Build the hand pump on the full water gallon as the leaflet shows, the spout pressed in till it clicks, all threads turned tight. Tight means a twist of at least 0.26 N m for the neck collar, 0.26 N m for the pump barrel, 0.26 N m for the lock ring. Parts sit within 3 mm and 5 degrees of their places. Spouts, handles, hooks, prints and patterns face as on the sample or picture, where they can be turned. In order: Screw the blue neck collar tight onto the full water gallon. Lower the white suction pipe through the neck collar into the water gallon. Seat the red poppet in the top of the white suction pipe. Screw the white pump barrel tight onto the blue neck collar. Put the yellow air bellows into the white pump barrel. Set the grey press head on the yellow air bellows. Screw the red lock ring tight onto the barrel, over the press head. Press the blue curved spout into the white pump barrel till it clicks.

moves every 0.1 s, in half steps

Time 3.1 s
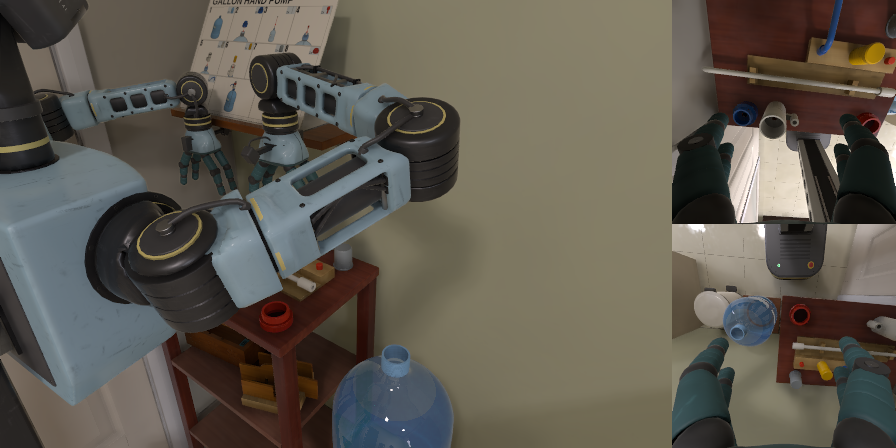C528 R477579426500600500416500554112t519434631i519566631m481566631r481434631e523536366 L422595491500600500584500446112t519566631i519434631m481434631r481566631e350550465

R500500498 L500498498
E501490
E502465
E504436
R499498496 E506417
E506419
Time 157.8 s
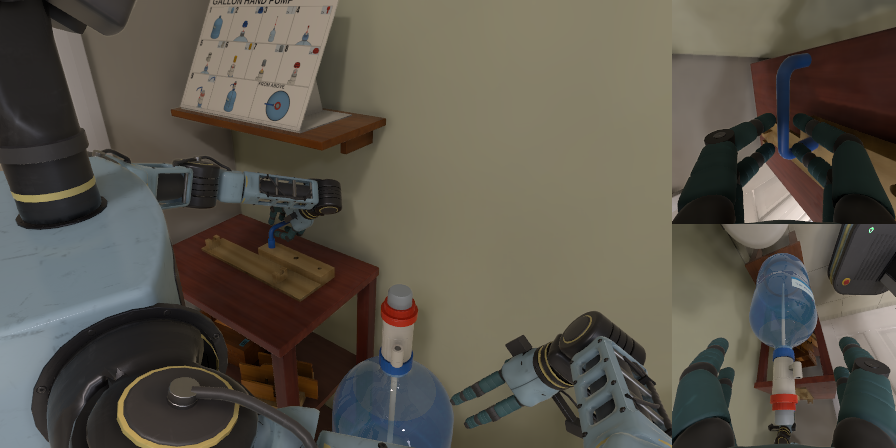C528 R562638370469584545417500444112t519434631i519566631m481566631r481434631e542574280 L462634508439560552544580459016t519516631i519484631m481483631r481516631e428578448

L499498498t500496500i500505500m500504500r500495500
Lt500496500i500505500m500504500r500495500
Lt500496501i500501500m500504501r500497500
Lt499500500i500503499m500501500r500497499
Lt500496498i500509496m500507497r500491496
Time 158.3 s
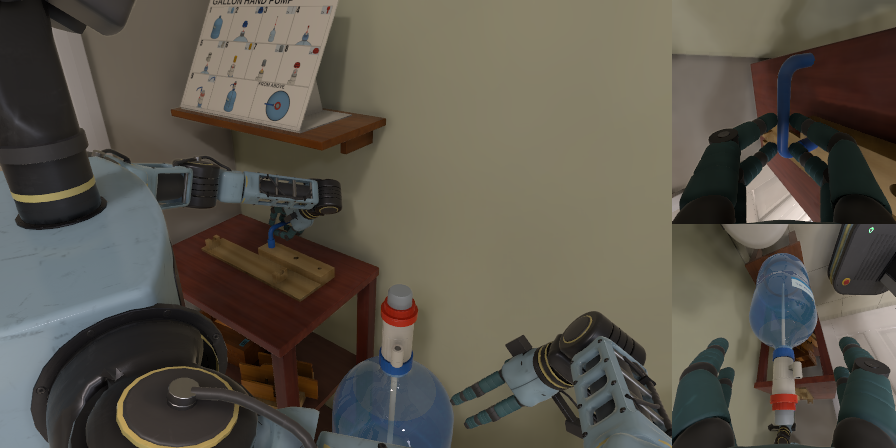C528 R562638370469584545417500444112t519434631i519566631m481566631r481434631e542574280 L462633508439560552544580459010t518513631i519486632m481485632r481513632e428578448

Lt500493496i500516493m500513494r500485494
L498496497t500490495i500518492m500516492r500483492
L496488495503500498500m500515493
L495476494505500496500i500516493
L495462494505500496500
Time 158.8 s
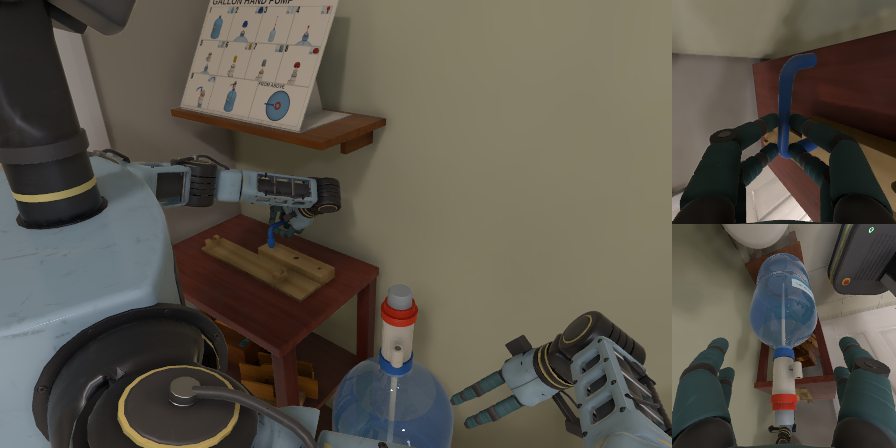C528 R562638370469584545417500444112t519434631i519566631m481566631r481434631e542574280 L461632508440560553545580460007t518512630i519488631m481487630r481512631e427578448

L496454495
L498458497
L501466494502502499500e498482507
L513474475500512497500
L526476449501528494500
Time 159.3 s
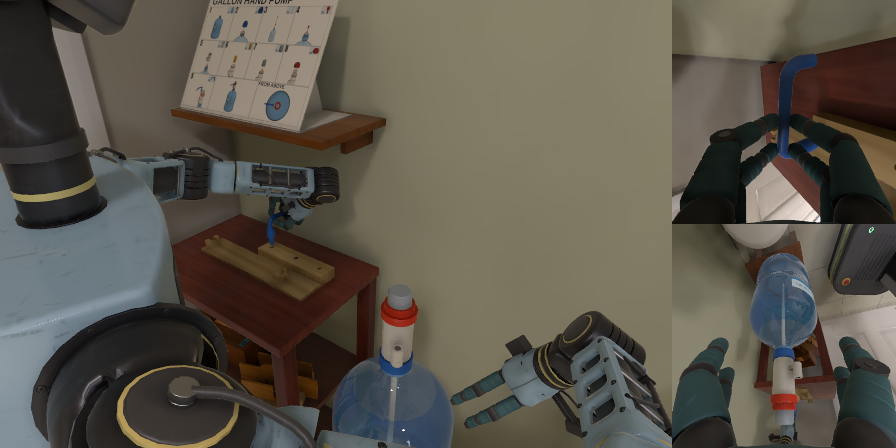C528 R562638370469584545417500444112t519434631i519566631m481566631r481434631e542574280 L463625506443561555545580460007t518512630i519488631m481487630r481512631e424574450

L546474416500550490500
L559472390500564487500
L568468373499574486500
L572468365496578485500
L574468364495580487500e462484504
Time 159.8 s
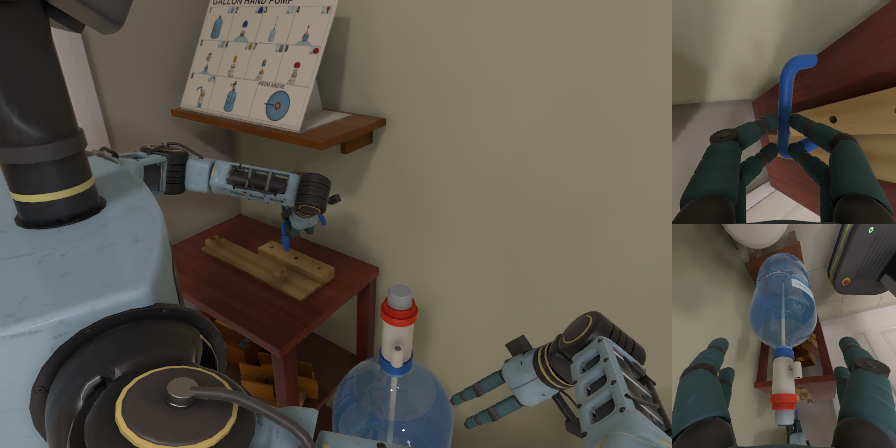C528 R562638370469584545417500444112t519434631i519566631m481566631r481434631e542574280 L476619484479564574529576442007t518512630i519488631m481487630r481512631e413572451

L575468365492582486500e474482503
L575466368490582487500
L575466368489582489500
L575466368489582489500
L577466368487582490500
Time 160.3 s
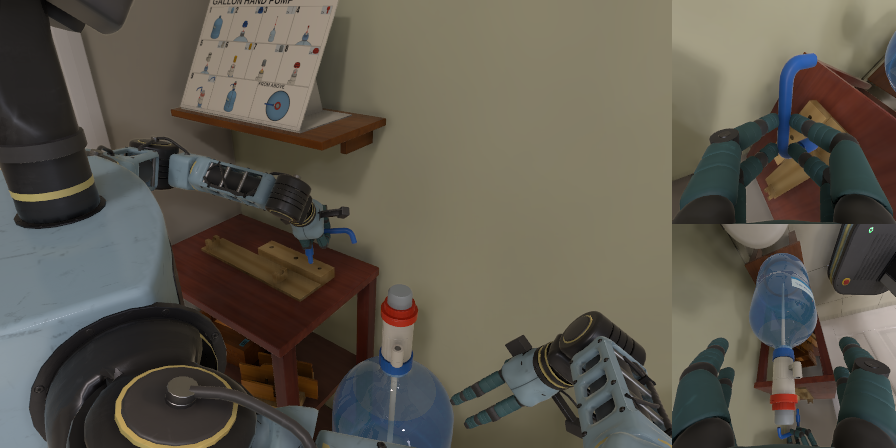C528 R562638370469584545417500444112t519434631i519566631m481566631r481434631e542574280 L492613459525569568499571429007t518512630i519488631m481487630r481512631e408569452

L577468368485582491500
L579468370485582491500e510490503
L579466370484582492500
L577466371485584494500
L575472375488584497500
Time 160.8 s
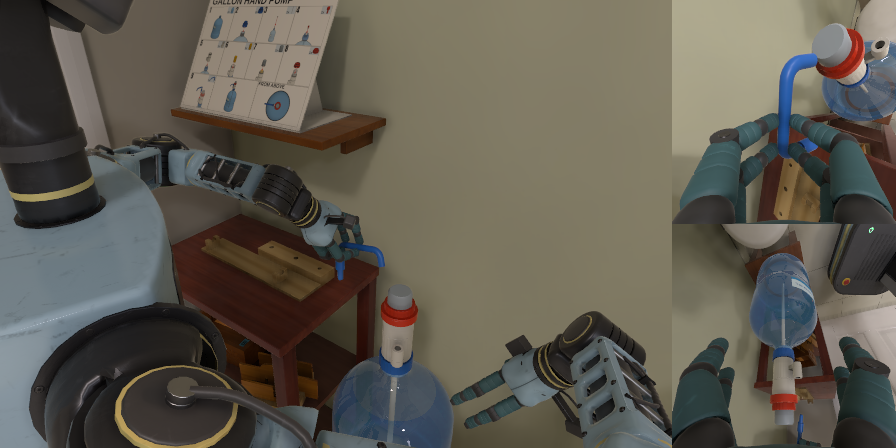C528 R562638370469584545417500444112t519434631i519566631m481566631r481434631e542574280 L508607432558572537462564434007t518512630i519488631m481487630r481512631e410568452

L572480381493582498500
L565492388500580497500
L557504397509576495500e543508497
L547518405519574492500e538512496
L541528412527572486500e532514495
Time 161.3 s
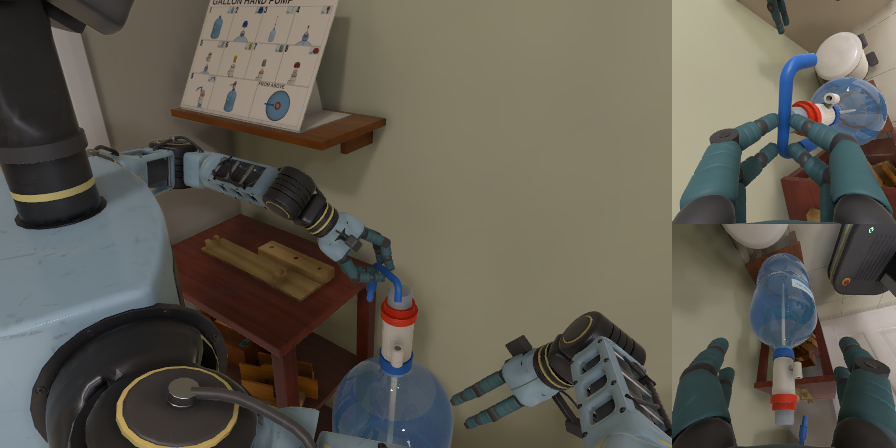C528 R562638370469584545417500444112t519434631i519566631m481566631r481434631e542574280 L520607411570571506435568464007t518512630i519488631m481487630r481512631e418569452

L534538417531572481500
L529546424531570478500
L524560436528560478500
L517570451521548481500
L510574467513530487500
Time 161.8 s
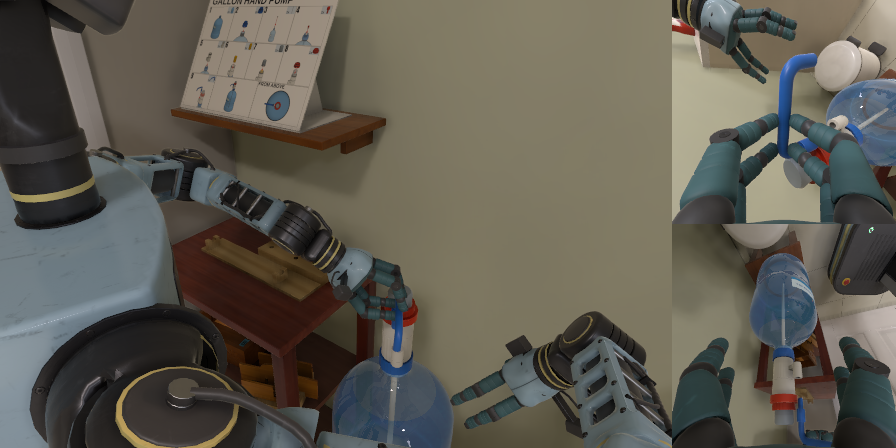C528 R562638370469584545417500444112t519434631i519566631m481566631r481434631e542574280 L526617398578561488439579505007t518512630i519488631m481487630r481512631e422574450

L504570482507516492500
L499550493i499516493m499515493r499485493
hold
hold
hold
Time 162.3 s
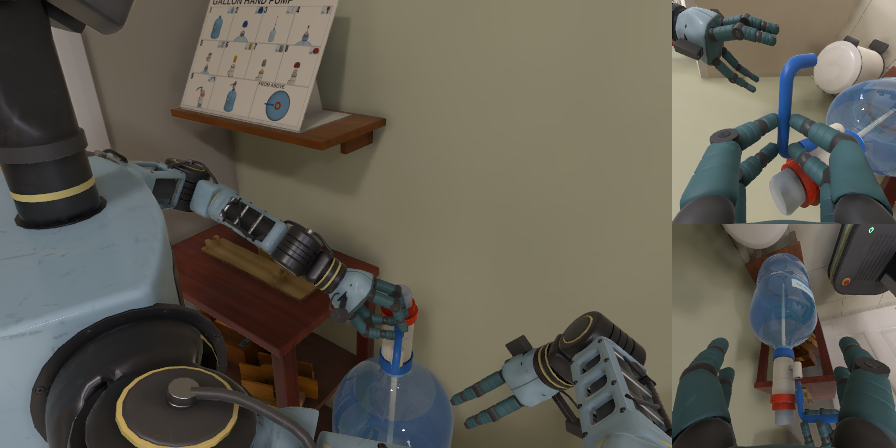C528 R562638370469584545417500444112t519434631i519566631m481566631r481434631e542574280 L526625396579560486441580509007t518512630i519488631m481487630r481512631e422579449

hold
hold
hold
hold
L498500501
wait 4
L497502500498492497500i499515493m499515493r499485493
L498508497495486494500
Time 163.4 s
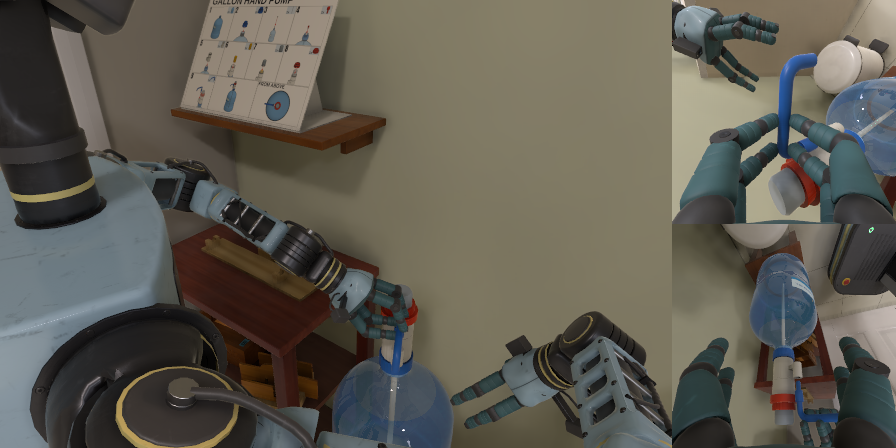C528 R562638370469584545417500444112t519434631i519566631m481566631r481434631e542574280 L526625396579560486441580508007t518512630i519488631m481487630r481512631e422579449

L498512497497484492500
L498514497i499515493m499515493r499485493
L497514500i499515493m499515493r499485493
L497512500i499515493m499515493r499485493
L499512498500500500500i499515493m499515493r499485493
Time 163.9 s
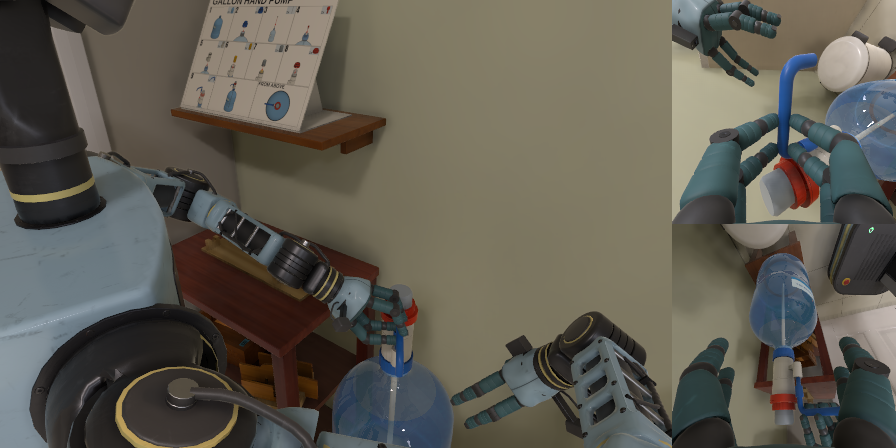C528 R562638370469584545417500444112t519434631i519566631m481566631r481434631e542574280 L526628396582557491443582503007t518512630i519488631m481487630r481512631e421584447

L499512498t501491497i499515494m499515493r499485494
L499514498i499515494m499515493r499485494
L497514500i499515493m499515493r499485493
L497514500i499515493m499515493r499485493
L497512500t500491496i499515493m499515493r499485493
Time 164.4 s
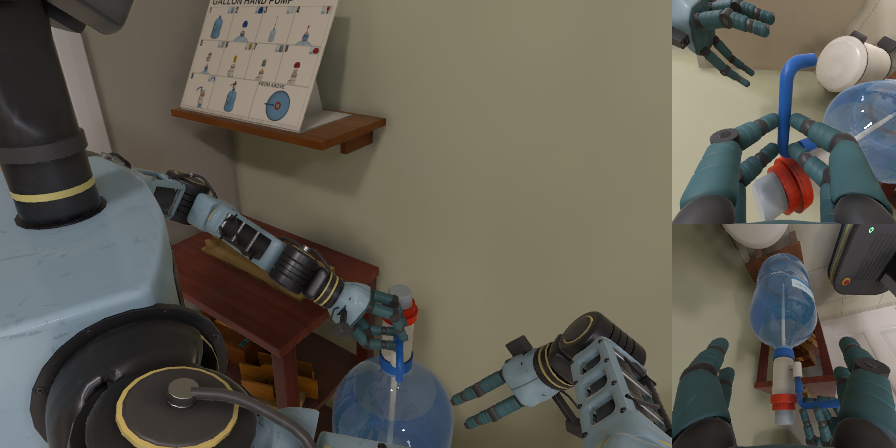C528 R562638370469584545417500444112t519434631i519566631m481566631r481434631e542574280 L526631396582557491443582503007t519512630i519489631m481487630r481512631e421585446

L499512498i499515493m499515493r499485493
L499512498i499515493m499515493r499485493
L499510498i499515493m499515493r499485493
Li499515493m499515493r499485493
L499498498i499515494m499516493r499486494
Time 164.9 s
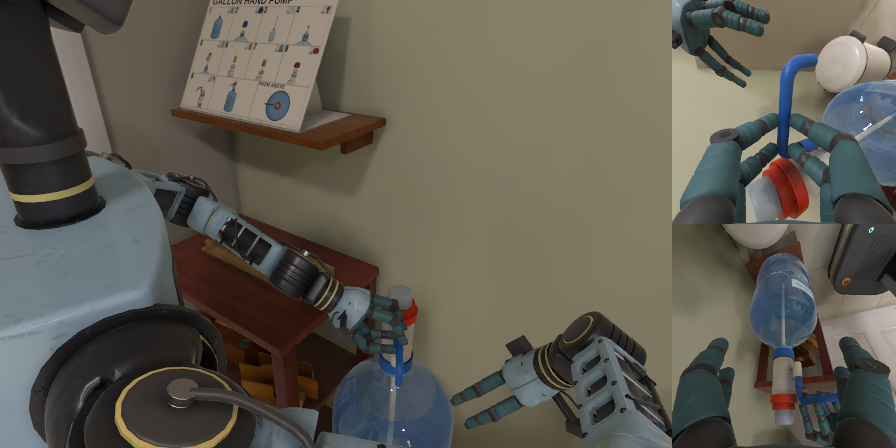C528 R562638370469584545417500444112t519434631i519566631m481566631r481434631e542574280 L526633396582557490443582503007t519512630i519489631m481487630r481511631e421586446

L498498501i499515493m499516493r499486494
Li499515493m499516493r499486494
Li499515493m499516493r499486494
Li499515493m499516493r499486494
Li499515493m499516493r499486494
Li499515493m499516493r499486494
Lt500482491i499528484m499528484r499473485
L497500500t500473483i499540469m499540469r499460470
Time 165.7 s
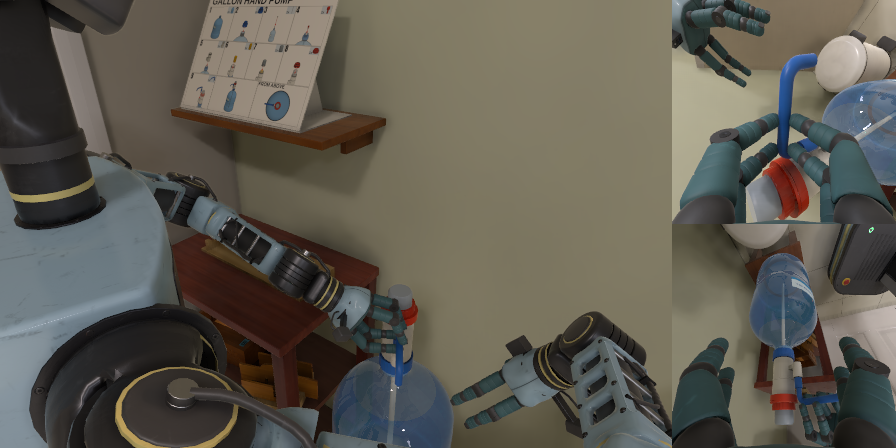C528 R562638370469584545417500444112t519434631i519566631m481566631r481434631e542574280 L526633396582557491443582503007t519512630i519489631m481487630r481511631e421586446

L497502500t500471481i499542465m499542465r499458466
Li499542465m499542465r499459466
L497506500i499542465m499542465r499460467
L497510500i499542465m499542465r499460467
L497514500i499542465m499542465r499460467
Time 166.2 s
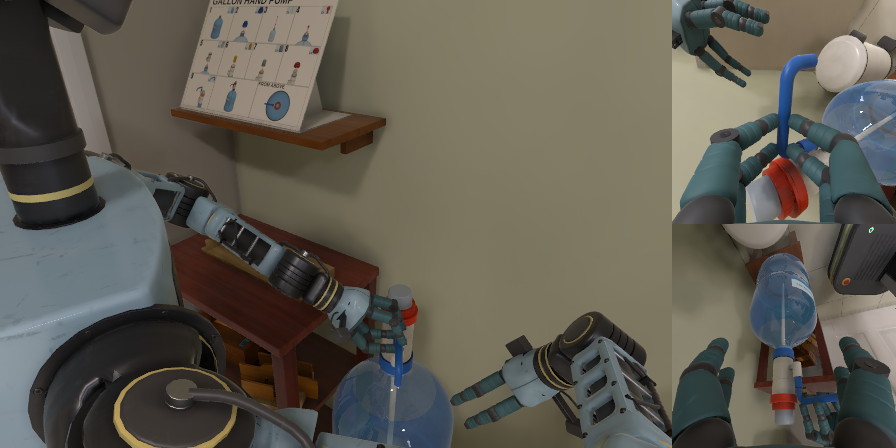C528 R562638370469584545417500444112t519434631i519566631m481566631r481434631e542574280 L526633396582556490444582503005t519511629i519489631m481487630r481510630e421586446

L497520500
L498520501
Li499543465m499543465r499461468
L498516504i500543464m500543466r500460466
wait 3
L498510504
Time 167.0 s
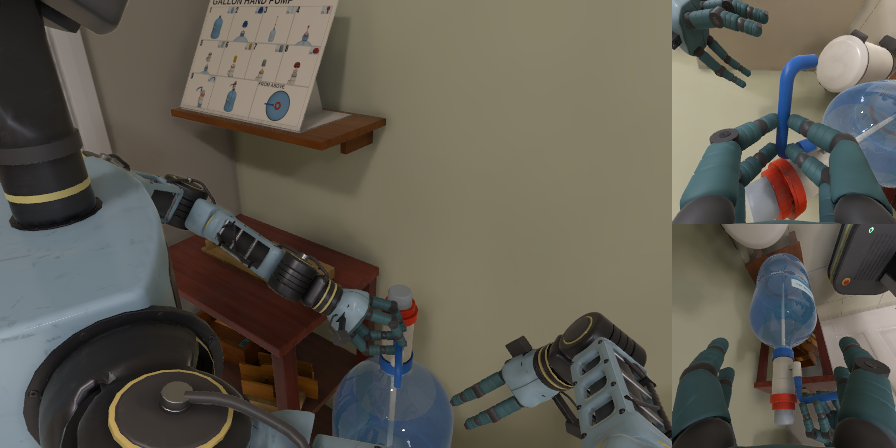C528 R562638370469584545417500444112t519434631i519566631m481566631r481434631e542574281 L526634396583556490444583504005t518510629i519489631m481486630r481508630e420587445

L500506503
L500502503
L500500503
L500498503
L498498501
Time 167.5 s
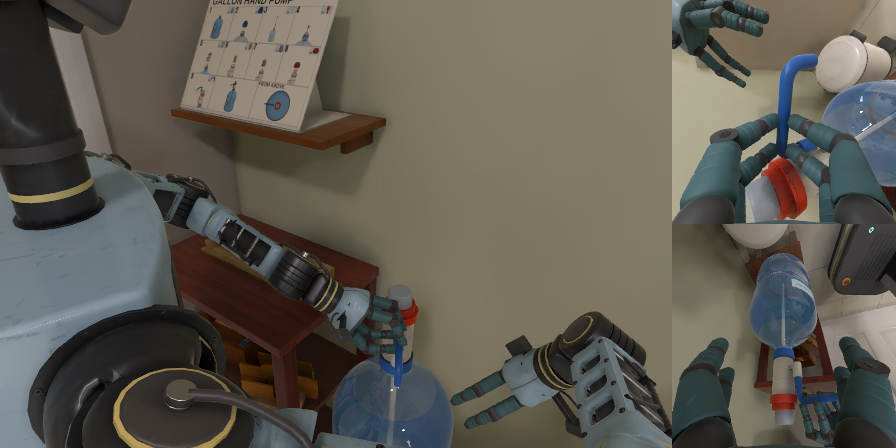C528 R562638370469584545417500444112t519434631i519566631m481566631r481434631e542574281 L526633396582557490443582503005t518510629i519489631m481487630r481509630e421587446

L498498501
L498496501
hold
hold
L499496498
L497498500
hold
Lm500542467r500459464
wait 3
L499500498t500479489i500533478m500532480r500468478
L494498499t500494497i500511495m500510496r500490495
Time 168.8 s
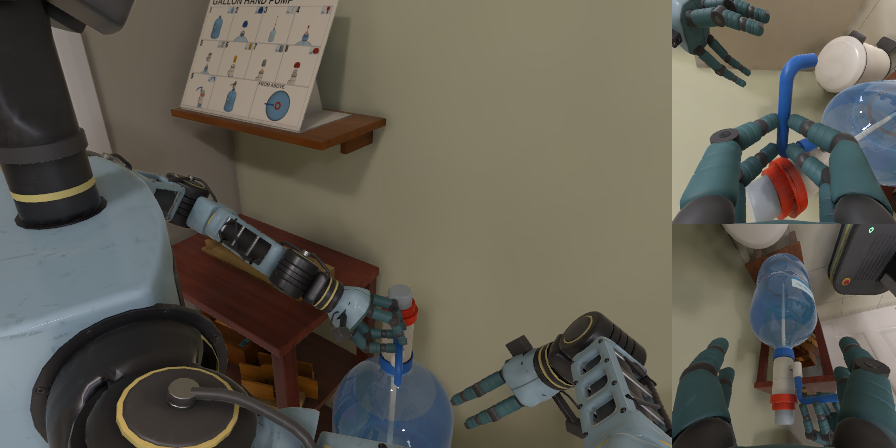C528 R563638370469584545417500444112t519434631i519566631m481566631r481434631e542574280 L526633396582557490443582503005t518511629i519489631m481487630r481509630e421586446

L480488500t500501500i500499500m500499500r500501500
L458476502t500503500i500497500m500497500r500503500
L430472499t500505500i500494500m500495500r500506500
L411476493t500507501i500492500m500494500r500510500
L411486486t500506501i500493500
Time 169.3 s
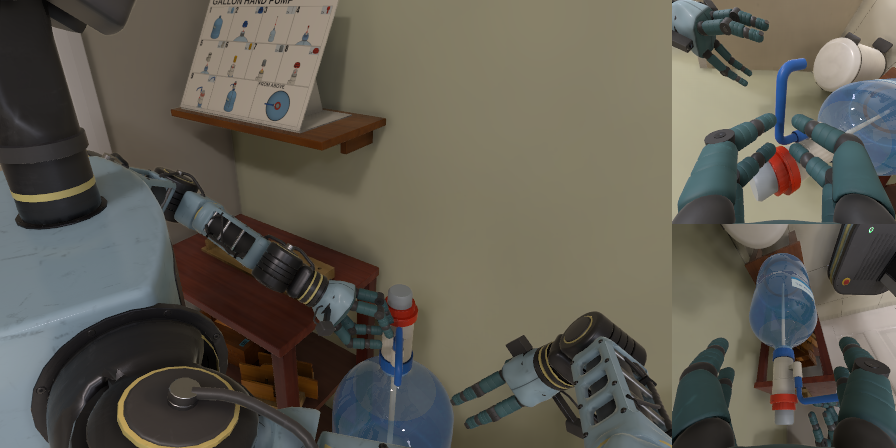C528 R562638370469584545417500444112t519434631i519566631m481566631r481434631e542574280 L518629396582557491443582503017t518516630i519483631m481482630r481516630e413584447

L422492485t500504501m500497500r500505500
L447498488m500498501
Lr500501501
hold
hold
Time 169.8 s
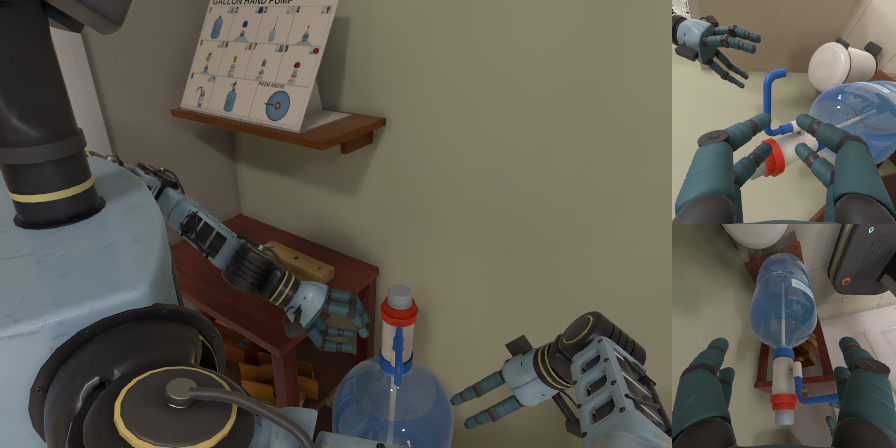C528 R562638370469584545417500444112t519434631i519566631m481566631r481434631e542574280 L508629395582557491443582503025t518520631i519479631m481479631r481521631e405582448

Lt500501501
hold
hold
hold
hold
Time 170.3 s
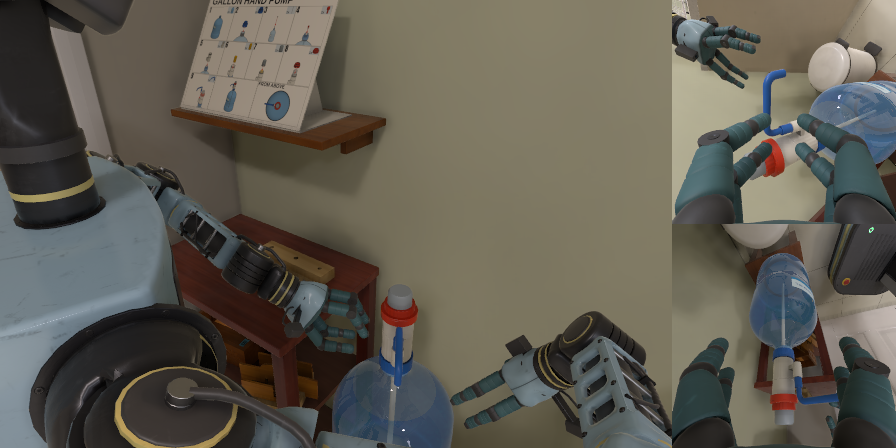C528 R562638370469584545417500444112t519434631i519566631m481566631r481434631e542574280 L508629394582557490443582503026t518521631i519479631m481479631r481521631e405582448

hold
hold
hold
hold
hold
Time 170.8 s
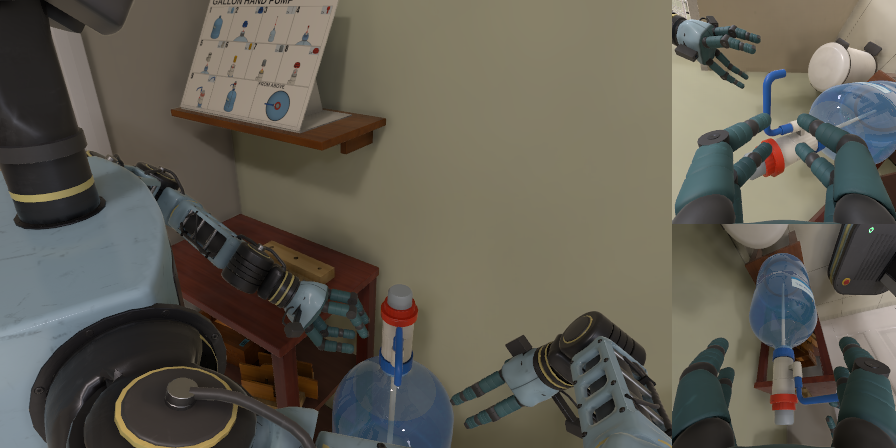C528 R562638370469584545417500444112t519434631i519566631m481566631r481434631e542574280 L508629394582557490443582503026t518521631i519479631m481479631r481521631e405582448

done
